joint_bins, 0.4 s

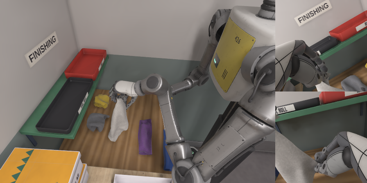R joints -4 14 -39 109 -22 -41 90, 531 -48 206, 36 65 -67, 91 -40 10, 0, tips 17 43 135, 25 53 135, 7 53 136, -11 52 131. L joints 23 22 -53 126 -14 -82 62, 556 28 356, 36 -19 -91, -92 7 -38, 0, tips 18 -46 133, 25 -60 135, 7 -58 135, -11 -54 131. Torso joints 938. Base. Camera 437 574 885, 3 -75 -66, -100 -8 4

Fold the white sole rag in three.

142 137 118 134 128 101 116 1 128 128 128 128 128 128 128 128 128 128 128 128 115 138 137 129 129 138 132 0 128 128 128 128 128 128 128 128 128 128 128 128 128 128 128 128
